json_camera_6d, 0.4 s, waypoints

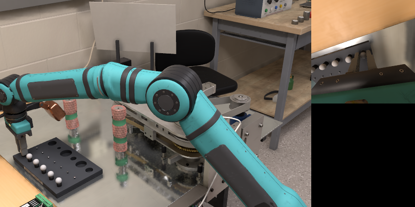R -452 158 1229, 0 90 44, -64 -34 69, 20. Base. Camera 730, 0 -90 -45
{"arm": {"position": [-0.452, 0.158, 1.229], "rotation": [-0.767, 0.287, -0.574, -0.642, -0.336, 0.689], "gripper": 0.020}, "base": [0.000, 0.000, 0.000]}

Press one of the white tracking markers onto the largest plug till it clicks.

{"arm": {"position": [-0.452, 0.153, 1.226], "rotation": [-0.772, 0.283, -0.570, -0.636, -0.340, 0.693], "gripper": 0.000}, "base": [0.000, 0.000, 0.000]}
